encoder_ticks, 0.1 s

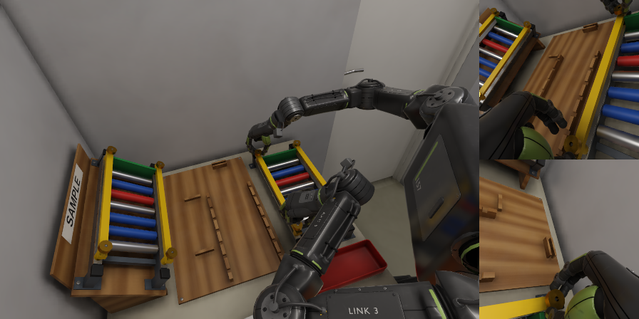R joints 46 57 -51 105 43 -66 45, 531 -296 97, 2 2 -100, 100 -3 2, 19, tips 15 30 124, 24 64 125, 6 63 125, -10 43 56, -22 41 51. L joints 66 14 -87 129 32 -110 96, 339 -21 127, 0 1 -100, -100 9 0, 32, tips 15 -23 124, 24 -71 125, 6 -70 125, -10 -40 66, -22 -39 60. Torso joints 463. Base. Camera 329 420 782, 26 -67 -70, -95 -31 -6
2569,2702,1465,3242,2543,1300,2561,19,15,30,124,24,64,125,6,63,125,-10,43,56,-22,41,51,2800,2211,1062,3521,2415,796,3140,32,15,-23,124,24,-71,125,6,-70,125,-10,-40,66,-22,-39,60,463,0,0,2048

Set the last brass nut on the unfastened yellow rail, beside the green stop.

2573,2616,1466,3253,2383,1079,2852,4,18,50,117,22,52,121,6,54,121,-11,43,56,-21,41,51,2798,2211,1063,3520,2415,795,3138,32,15,-23,124,24,-71,125,6,-71,125,-10,-40,67,-22,-39,60,463,0,0,2048
